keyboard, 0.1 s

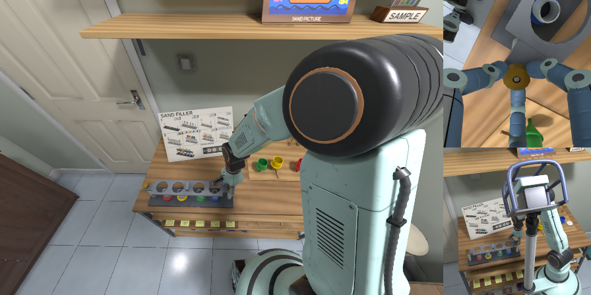R 40 627 295, -3 100 -3, -4 3 100, 22, tips 0 -19 146, 17 10 145, -16 10 145. Base. Head 0 50. Camera 768, 0 77 64, 100 0 0

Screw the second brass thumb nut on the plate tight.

> e8 x15
